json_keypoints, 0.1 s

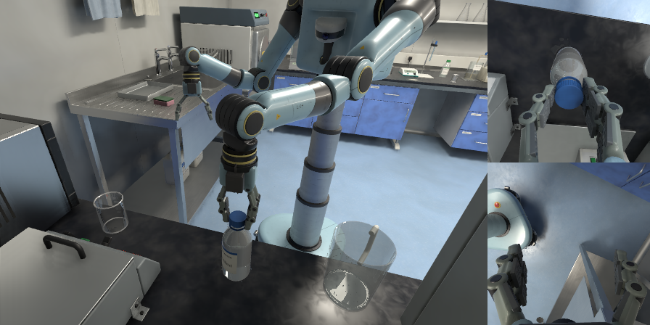R 531 -193 177, 7 21 -97, 94 -33 0, 104. L 636 366 169, 0 0 -100, -77 64 0, 36. Camera 845 735 557, -44 -74 -51, -87 49 4
{"right": {"points": [522.3, -218.3, 293.9, 472.1, -172.3, 177.2, 589.3, -213.0, 176.7]}, "left": {"points": [636.6, 365.3, 288.6, 614.6, 383.4, 168.7, 657.6, 347.6, 168.4]}}

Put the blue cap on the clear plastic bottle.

{"right": {"points": [522.2, -218.3, 293.9, 472.0, -172.3, 177.3, 589.1, -213.0, 176.7]}, "left": {"points": [637.0, 365.3, 288.0, 607.3, 390.0, 168.2, 665.9, 341.2, 167.8]}}
